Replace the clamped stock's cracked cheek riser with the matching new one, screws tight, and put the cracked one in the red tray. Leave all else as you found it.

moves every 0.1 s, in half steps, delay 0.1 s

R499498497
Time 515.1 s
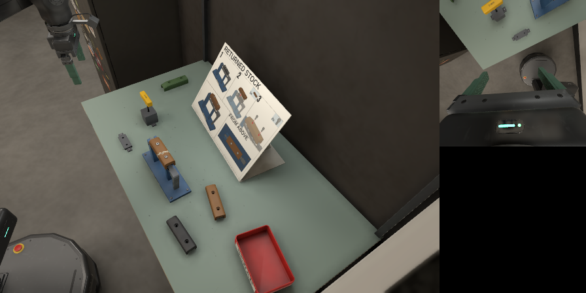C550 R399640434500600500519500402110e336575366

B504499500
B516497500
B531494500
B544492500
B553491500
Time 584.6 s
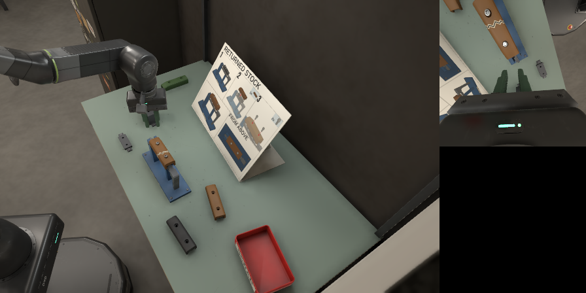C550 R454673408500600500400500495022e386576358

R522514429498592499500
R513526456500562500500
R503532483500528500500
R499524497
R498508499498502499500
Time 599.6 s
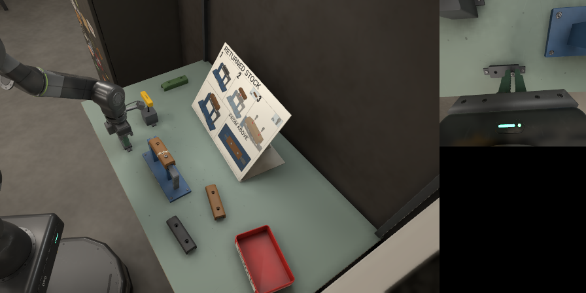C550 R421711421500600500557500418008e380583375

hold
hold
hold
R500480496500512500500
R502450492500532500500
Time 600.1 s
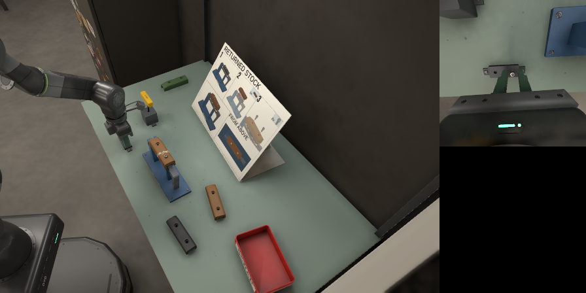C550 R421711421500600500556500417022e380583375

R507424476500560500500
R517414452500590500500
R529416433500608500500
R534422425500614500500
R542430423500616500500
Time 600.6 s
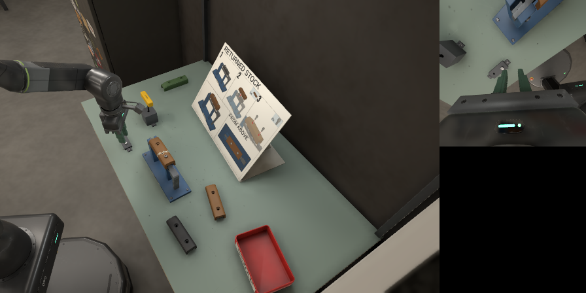C550 R425691410500600501485500401022e376574360

R554436423498614499500
R565442427497614501500
R574448435500614500500
R586456443500614500500
R597466451498614499500
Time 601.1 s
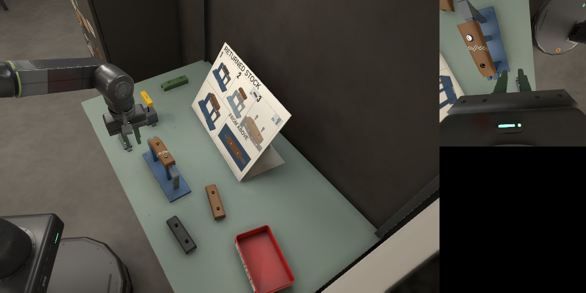C550 R442675391500600501406500467022e376569346

R600486462498612499500
R596510474498610499500
R571532483500588500500
R533544492500550500500
R507536497499520497500
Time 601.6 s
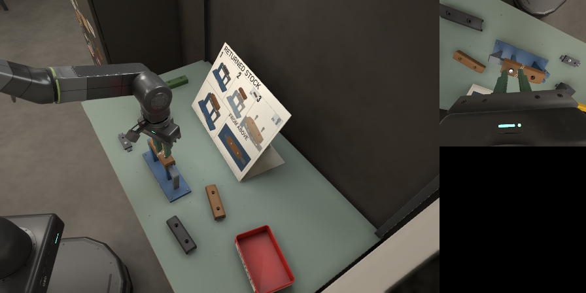C550 R465676383499600500417499556022e390574348

R498516499499506497500
hold
hold
hold
hold
R497498498500500500478
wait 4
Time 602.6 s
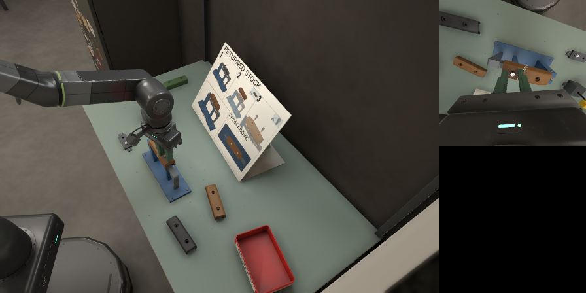C550 R466680383500600500420500560022e392576350

hold
R498498499500474500500
R498498499500430500500
R498498499500402500500
R498498499502392501500
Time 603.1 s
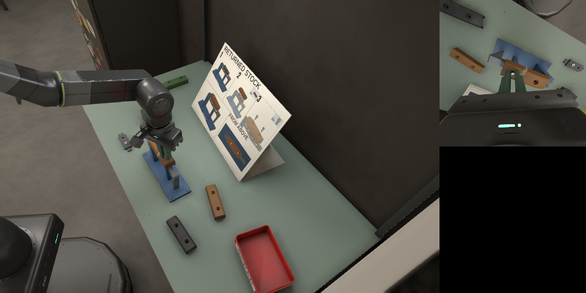C550 R466680383500600499408500539008e392576350

R498498499502390501500
R498498499500390500500
R498498499500390500500
R497498501500390500500
R497498501500390500500
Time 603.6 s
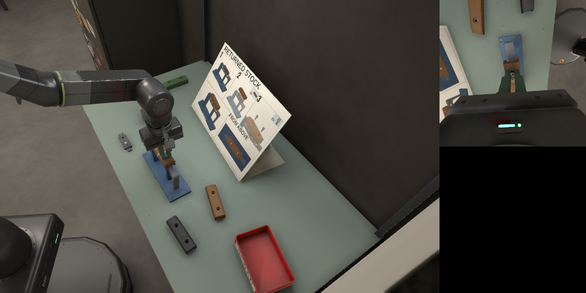C550 R466680383500600499419500442008e392576350

R498498499502388501500
R497498498502388501500
R497498498500390500500
R497498498500390500500
R497498498500390500500
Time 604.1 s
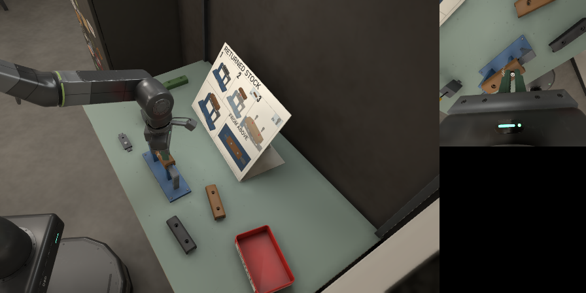C550 R466680383500600500509500400008e392575349

R497498498500390500500
R497498498500390500500
R497498498500390500500
R497498498500390500500
R497498498500390500500
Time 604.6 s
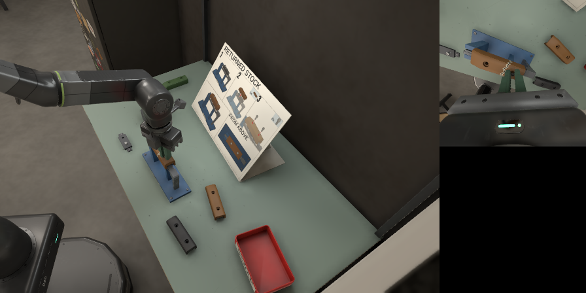C550 R466679383500600500590500457008e392575349

R497498498500390500500
R498498496500388500500
R499498497500388500500
R499498497500390500500
R499498497500390500500
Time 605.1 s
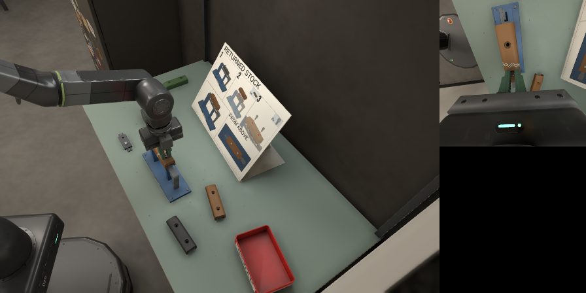C550 R466679383500600500582500557008e392575349

R499498497500390500500
R498498499501390498500
R498498499501390498500
R498498499501390498500
R498498499500414500500
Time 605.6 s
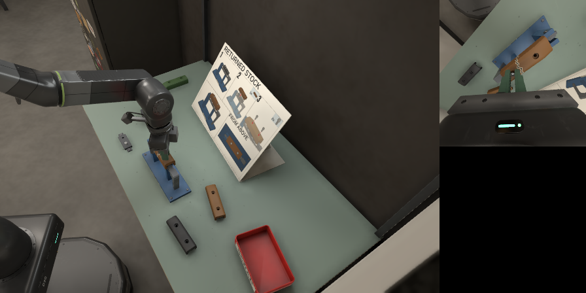C550 R466679383500600500494500600008e392576349

R498498499500458500500
hold
hold
R498498499500500500511
hold
hold
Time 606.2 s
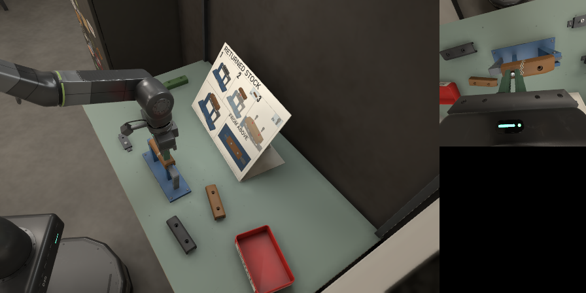C550 R466679383500600499456500590008e392576350

hold
hold
hold
R499498497501508498500
R499498497501548498500
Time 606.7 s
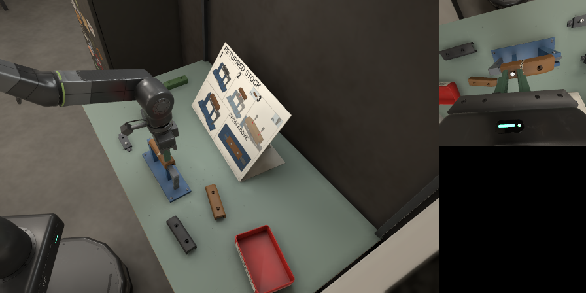C550 R466679383500600500456500590019e392576350

R498498499500592500500
R498500499500612500500
R498500499500616500500
R497498498500616500500
R497498498500616500500
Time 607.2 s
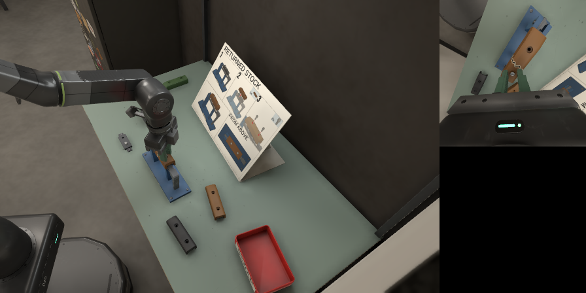C550 R466679383500600500543500590019e392576350

R499498497500616500500
R499498497500616500500
R498498499500616500500
R498498499500616500500
R498498499500616500500
